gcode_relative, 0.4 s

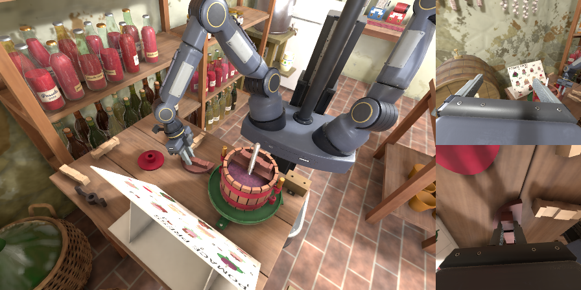R 391 -335 792, -5 39 -92, -99 -12 0, 21. L 331 277 1200, 82 -57 -7, -57 -81 -14, 110. Base. Camera 850 -43 1439, -64 -26 -72, -44 89 7

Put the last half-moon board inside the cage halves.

T1 G91 G1 X4.0 Y0.5 Z45.2 A0.0 B0.0 C0.0 S0.0
